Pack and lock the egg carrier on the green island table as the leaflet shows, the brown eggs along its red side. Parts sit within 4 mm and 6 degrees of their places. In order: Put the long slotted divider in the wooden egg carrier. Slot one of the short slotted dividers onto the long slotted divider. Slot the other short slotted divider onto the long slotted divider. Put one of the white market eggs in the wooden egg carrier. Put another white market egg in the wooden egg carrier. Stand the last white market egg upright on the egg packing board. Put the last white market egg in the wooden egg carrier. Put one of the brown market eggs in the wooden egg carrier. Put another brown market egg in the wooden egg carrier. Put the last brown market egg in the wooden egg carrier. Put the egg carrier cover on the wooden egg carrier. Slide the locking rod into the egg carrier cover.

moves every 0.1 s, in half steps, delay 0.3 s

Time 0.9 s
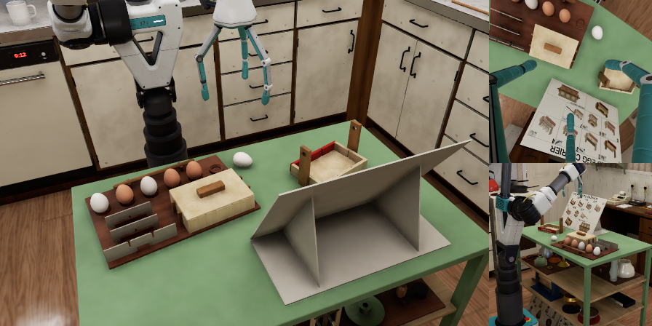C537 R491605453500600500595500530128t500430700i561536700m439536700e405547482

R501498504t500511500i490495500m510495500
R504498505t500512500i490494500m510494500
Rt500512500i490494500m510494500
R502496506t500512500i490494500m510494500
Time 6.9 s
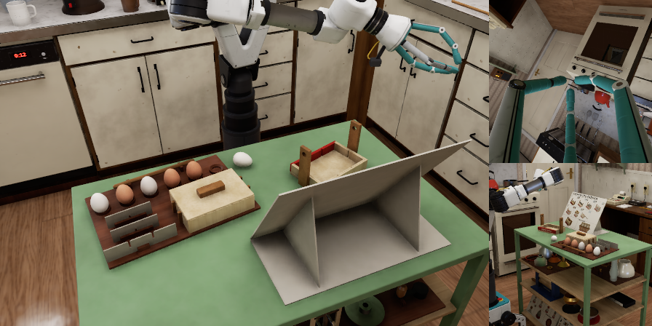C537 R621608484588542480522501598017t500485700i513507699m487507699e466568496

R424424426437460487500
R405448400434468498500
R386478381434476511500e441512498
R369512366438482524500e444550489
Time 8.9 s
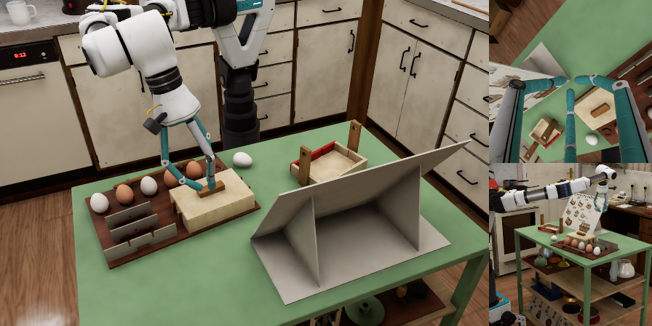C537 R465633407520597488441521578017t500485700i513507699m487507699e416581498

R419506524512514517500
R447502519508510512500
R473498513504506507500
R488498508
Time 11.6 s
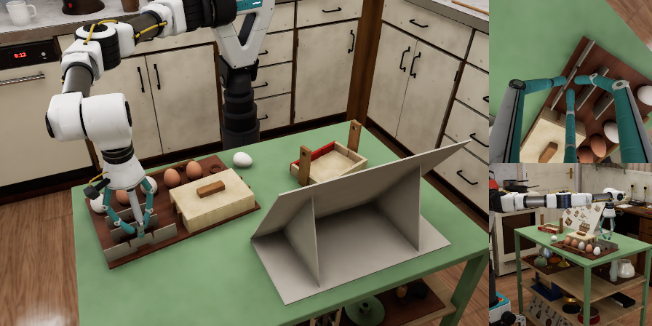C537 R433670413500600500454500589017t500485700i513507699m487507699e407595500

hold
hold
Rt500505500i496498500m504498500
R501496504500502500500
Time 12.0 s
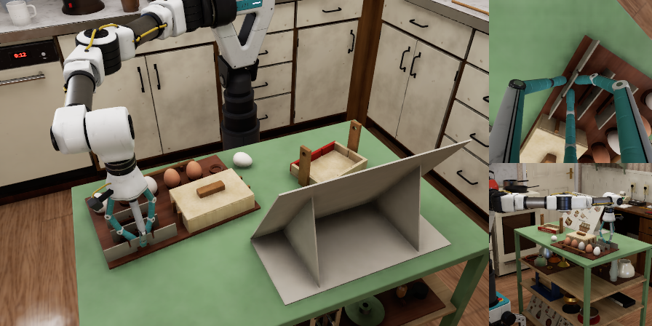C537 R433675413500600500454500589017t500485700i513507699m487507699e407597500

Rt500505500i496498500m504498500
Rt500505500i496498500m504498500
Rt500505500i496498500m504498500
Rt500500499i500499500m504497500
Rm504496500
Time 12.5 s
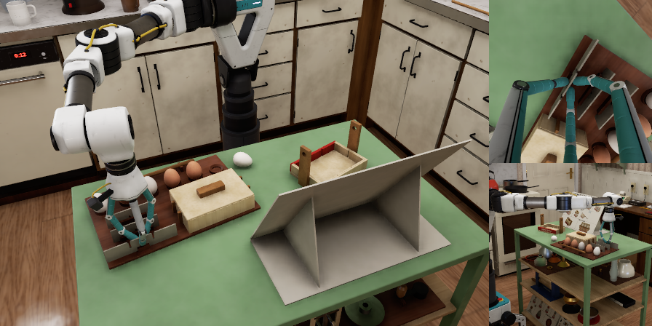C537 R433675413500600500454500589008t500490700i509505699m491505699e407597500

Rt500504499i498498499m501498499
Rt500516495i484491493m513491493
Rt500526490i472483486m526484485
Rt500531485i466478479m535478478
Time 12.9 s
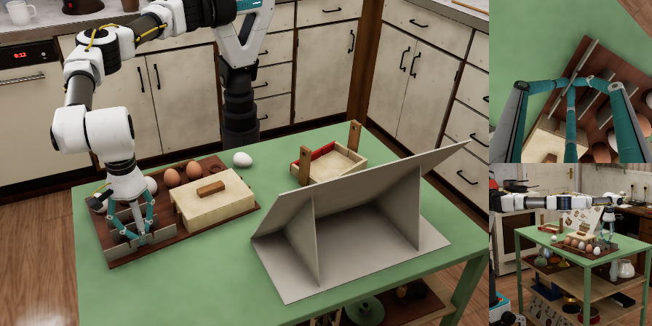C537 R433675413500600500454500589004t500490699i508505700m495504700e407597500

Ri466479479
R501490504t500529486
R501480504
R501458504
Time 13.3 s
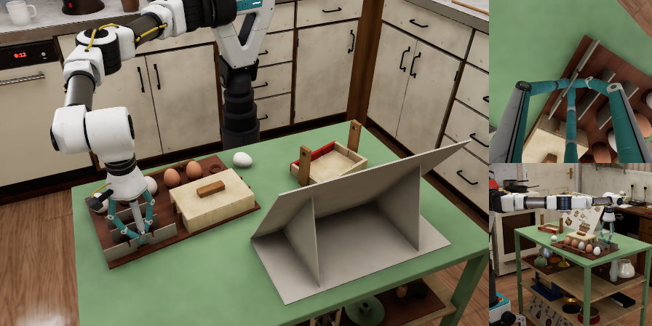C537 R433675413500600500454500589000t500495699i504504698m496504699e407597500

R501430504
R504404507
R511384509
R526380517500498500500
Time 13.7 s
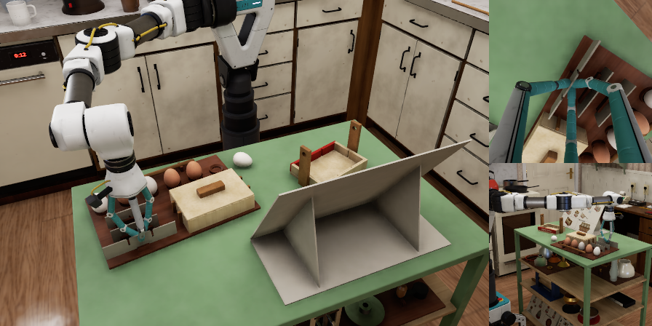C537 R433671413500600500454500589000t500495698i503505698m496505699e407595500

R547386529
R572406542501496502500
R591432555
R604454561500496500500
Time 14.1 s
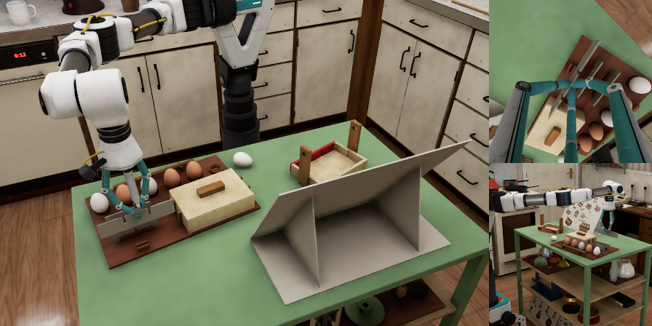C537 R434654414500600500454500589000t500495698i503505698m496504699e407589500

R609470564502496499500
R611476565502496499500e517490494
R614480566502496499500e526484490
R616480566500496500500
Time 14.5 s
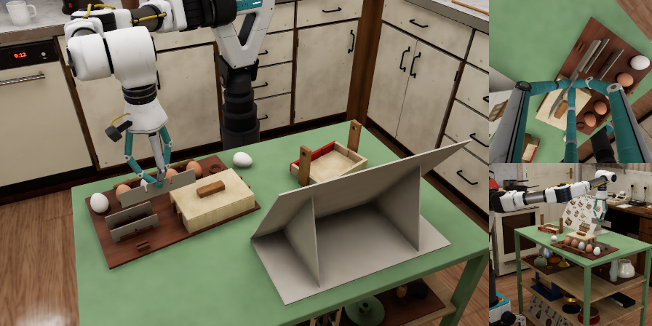C537 R449641422500600499452500588000t500495698i503505698m496504699e408584501

R614482566502496499500
R613482564502496499500
R613482564502494499500
R614480566
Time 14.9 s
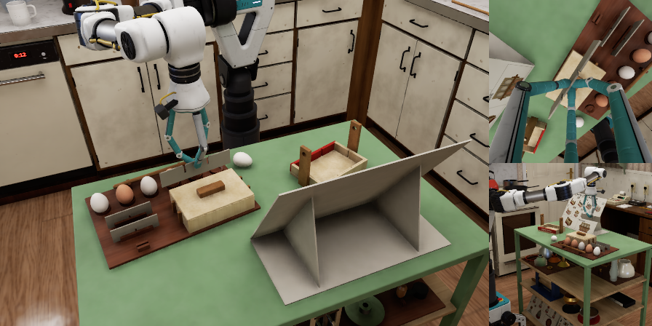C537 R469637434499600500450500587000t500495698i503505698m496504699e411581500

R614480566499496498500
R611482565499496498500
R613482564e563482486
R613480564502496499500
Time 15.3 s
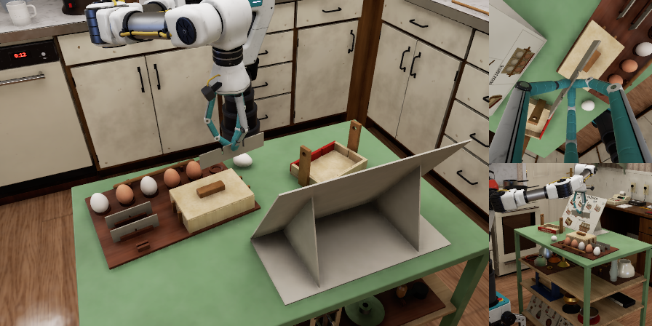C537 R492634446499600500447500585000t500495698i503505698m496504699e422579496

R613480564500496500500
R613480564500494500500
R611480565
R612480567501496497500
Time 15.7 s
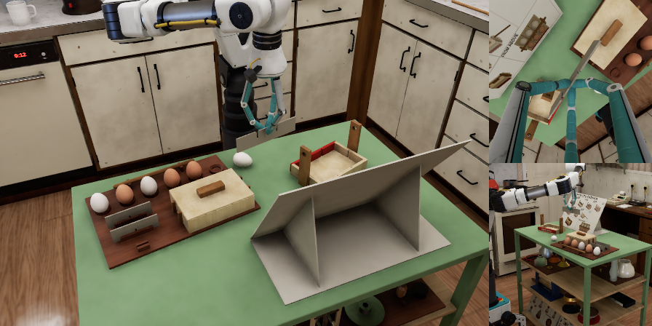C537 R510631456500600500446500584000t500495698i503505698m496504699e431576494

R611482565501496497500
R611494563500496500500
R606512563500496500500
R588546552500496500500
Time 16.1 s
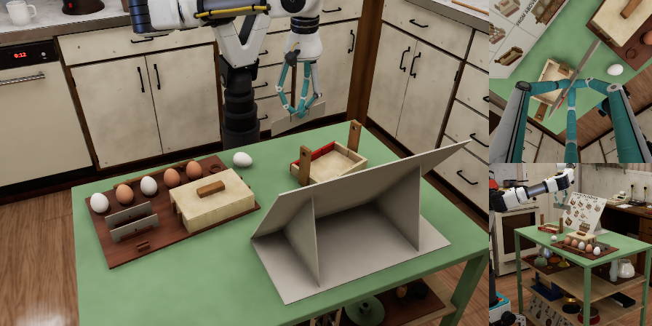C537 R532628469500600500443500582000t500495698i503505698m496504699e450572493

R557582534
R526610517e511550488
R509624508e498556486
R501620504
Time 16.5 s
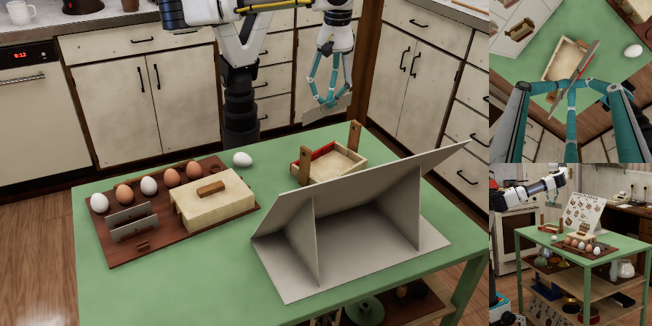C537 R548630478499600500441499581000t500495698i503505698m496504699e462573494

R501610504
R501590502
R501562502
R499536503
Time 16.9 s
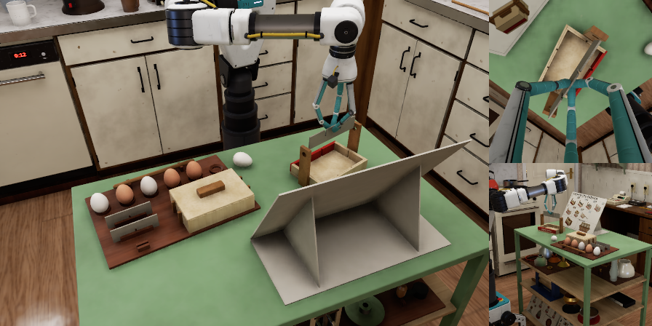C537 R552651480500600501441499581000t500495698i503505698m496504699e464582492

hold
hold
hold
hold
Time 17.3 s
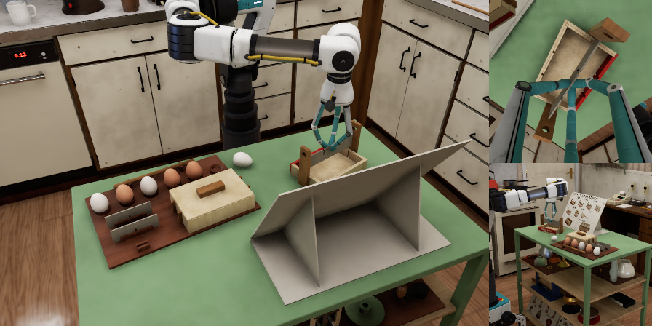C537 R552665480500600501441499581000t500495698i503505698m496504699e464588490

hold
hold
R501498502
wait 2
R503504503498498501500
R503508503498496501500
R503510503
R501510504
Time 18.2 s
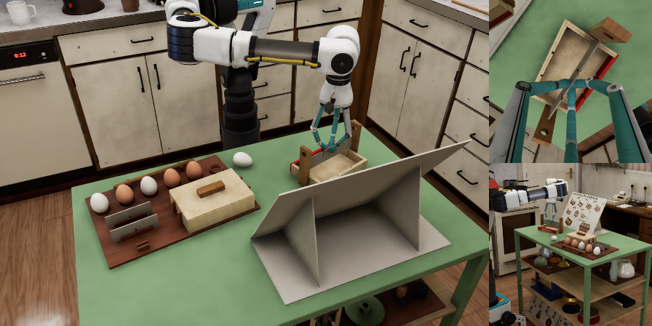C537 R552665480500600500441500581000t500495698i503505698m496504699e463589490

R501508504
R501508504
R501506502
R501506502
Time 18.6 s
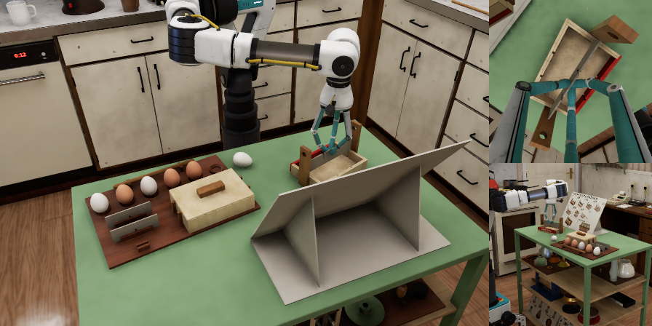C537 R552668480500600500439500579000t500495698i503505698m496504699e464590490

hold
hold
R499500503501500502500
R499496503
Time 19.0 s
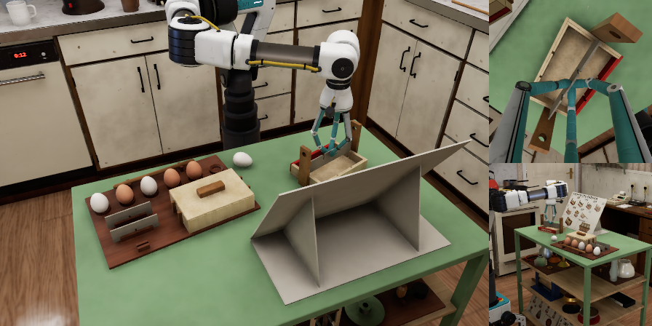C537 R552669480500600500439500579000t500495698i503505698m496505699e464590490

R501492502
R501490502
hold
hold
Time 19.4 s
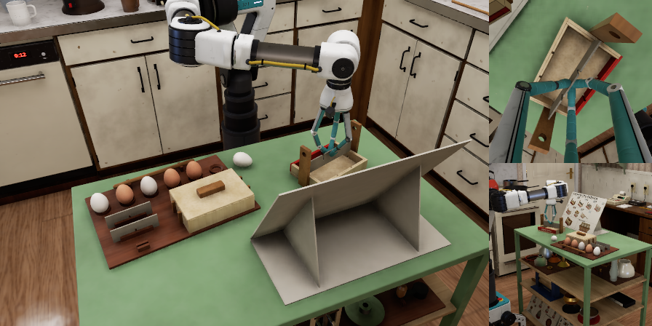C537 R552668480499600500439499579000t500495698i503505698m496505699e464590490

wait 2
R501496504502500499500
hold
R499500504
R499502503
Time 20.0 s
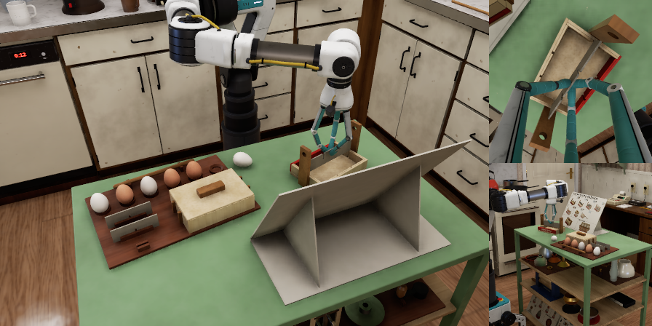C537 R552668480499600500439499579000t500495698i503505698m496505699e464590490

R501504502
R501504502
R501506504
R501504504
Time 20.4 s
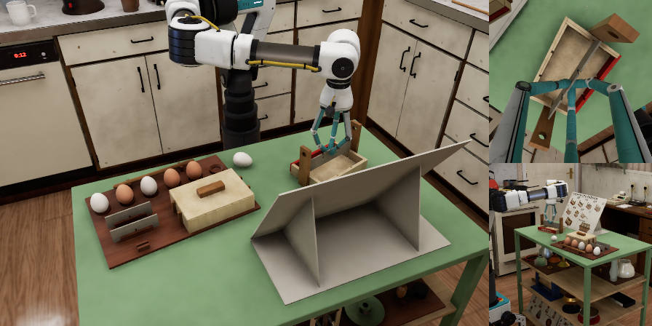C537 R552668480499600501439499579000t500495698i503505698m496505699e464590490

R501502502
hold
hold
hold
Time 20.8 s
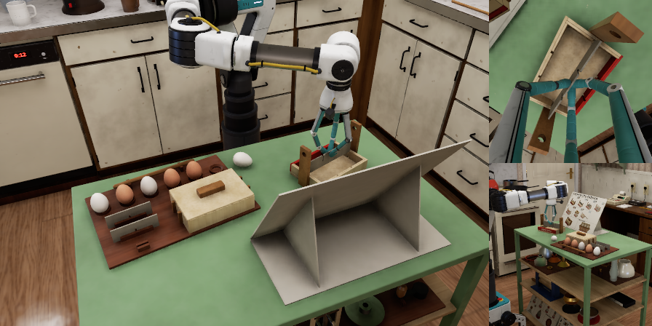C537 R552669480499600501439499579000t500495698i503505698m496505699e464591490

R501504504
R501510504
R501518504
R501522502500498500500
R501522502
R501518502
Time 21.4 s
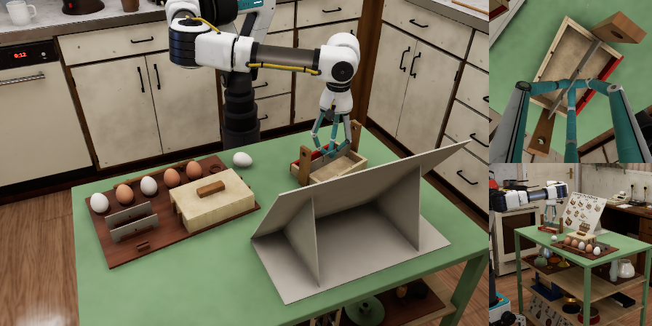C537 R552670480499600501439499579000t500495698i503505698m496505699e464591490

R501510504
hold
hold
R501498502
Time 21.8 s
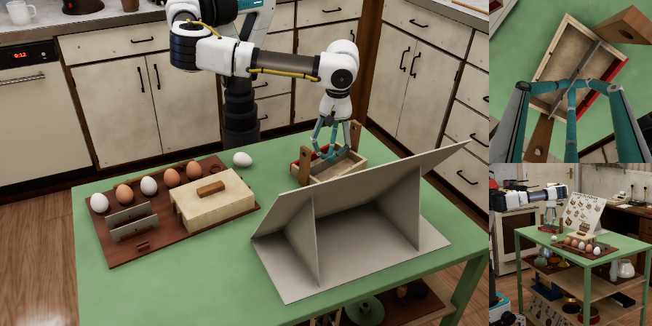C537 R552674480499600501439499579000t500495698i503505698m496505699e464594490

hold
Rt500521491i475483486m526483485
Rt500507497i491494496m509494496
Rt500499500i501500500m499500500
Rt500499500i501501500m499501500
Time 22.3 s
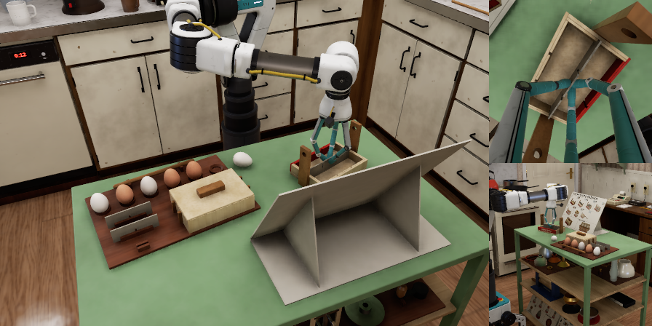C537 R552675480500600501439499579000t500495698i503505698m496505699e464594490

Rt500499500i501501500m499501500
Rt500499500i501500500m499500500
Rt500495500i505502500m495502500
Rt500493500i506501500m495501500
Rt500495501m495501500
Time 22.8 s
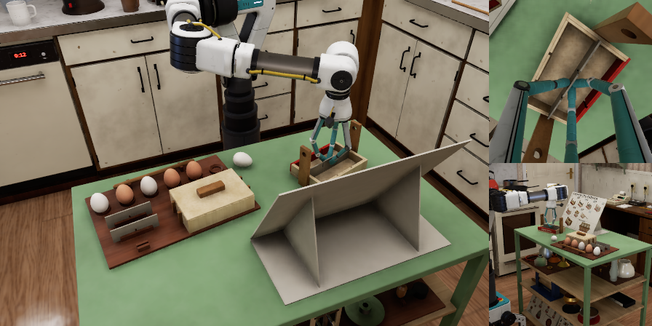C537 R552675480499600501439499579004t500492699i505507699m494507699e464594490

Ri503500501
hold
R501486502
R499470503
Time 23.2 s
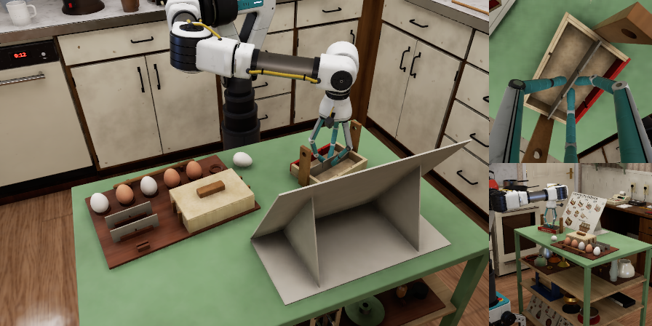C537 R552675480499600501439499579016t500485700i512508699m488508700e464594490

R496442501
R492420501
R475400495500502500500
R456392489
R430402478500504500500
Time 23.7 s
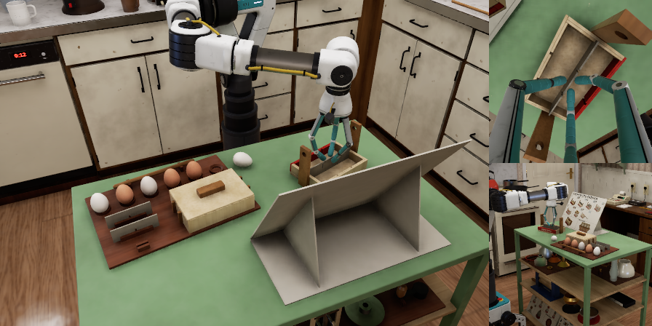C537 R552671480500600501439499579017t500485700i513508700m487508700e464592490

R409422472e419468503
R392452465501504502500e405478505
R383472464501504502500
R379490463501504502500
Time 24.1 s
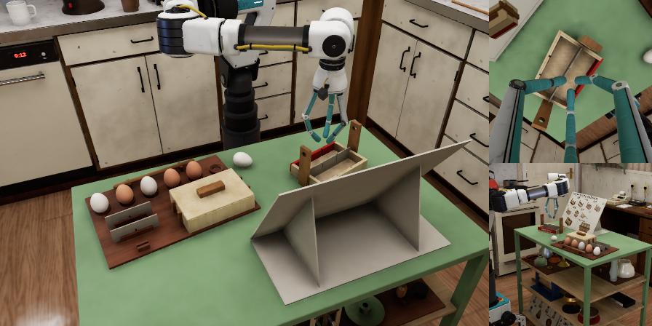C537 R543651477500600501440499580017t500485700i513508700m487508700e452582491

R378498461500504500500
R378502461500504500500
R378504461500506500500
R378504461
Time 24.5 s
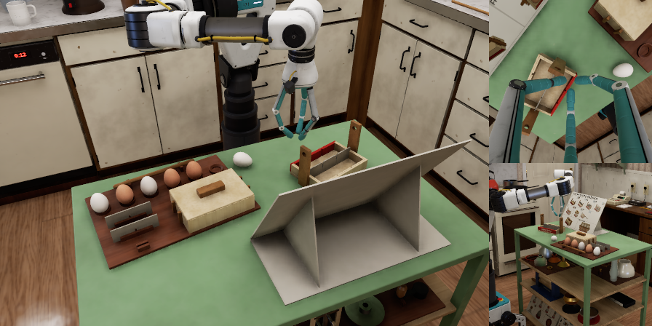C537 R524647471500600501442499581017t500485700i513508700m487508700e438581492

R378504461499504503500
R378502461499504503500e418512533
R378502461499506503500e421510536
R378502461e428512536
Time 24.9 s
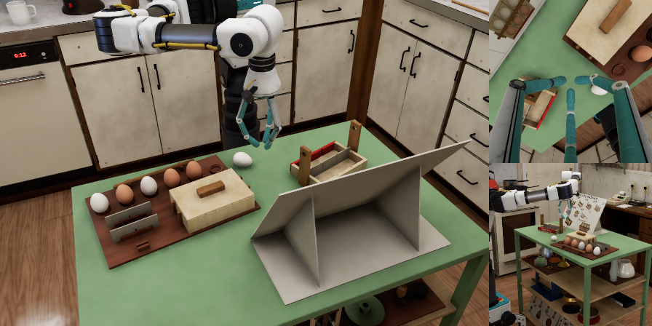C537 R502648463501600501444500583017t500485700i513508700m487508700e420584496

R378502461500504500500e432514537
R378502461500504500500
R376502462500506500500
R376504462
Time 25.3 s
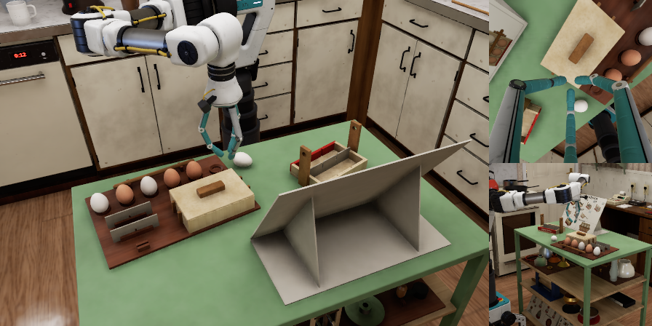C537 R480649455500600500447500585017t500485700i513508700m487508700e405586502

R378504461499506503500
R378504461
R379502463499504503500
R379502463498504501500
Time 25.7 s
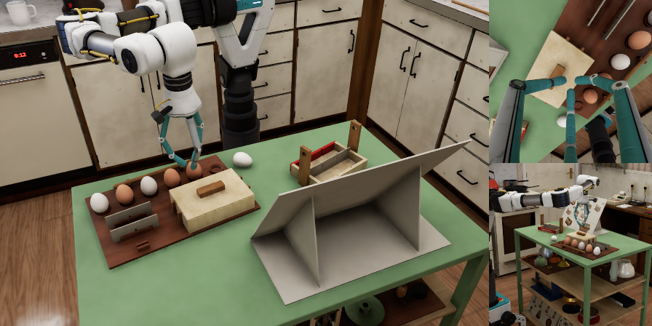C537 R458649448501600501449500586017t500485700i513508700m487508700e394589509

R381504463498506501500e478504517
R383520464
R395540467498504501500
R421566477
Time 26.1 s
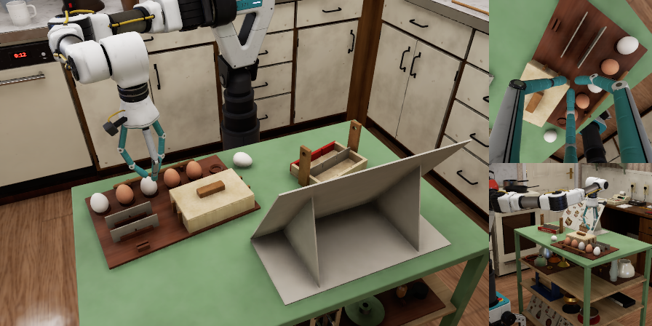C537 R433651439500600501452500588017t500485700i513508700m487508700e386592515

R451576484499502503500
R477566495
R492546501
R499522504
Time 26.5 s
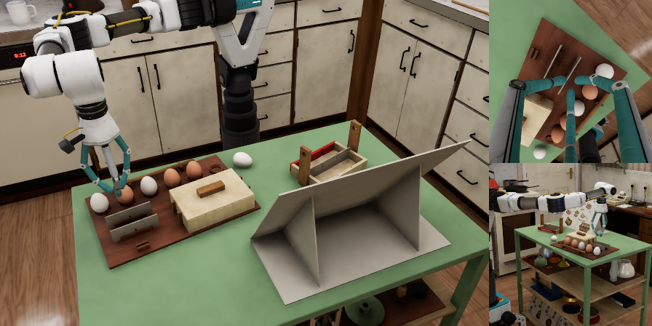C537 R417658434501600500454500589017t500485700i513508700m487508700e384593517

hold
hold
hold
hold
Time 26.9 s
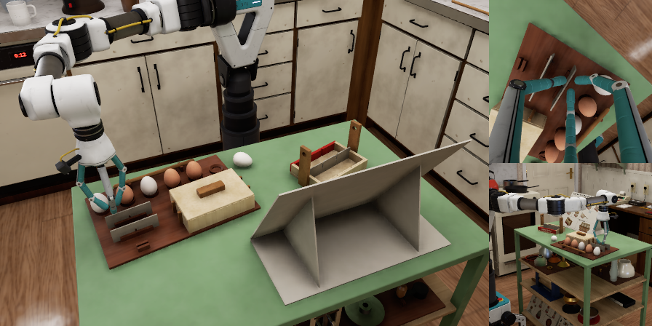C537 R413668433500600500454500589017t500485700i513508700m487508700e383596517

hold
R503502501
R503510501
R503522501
R501530504
R501528504
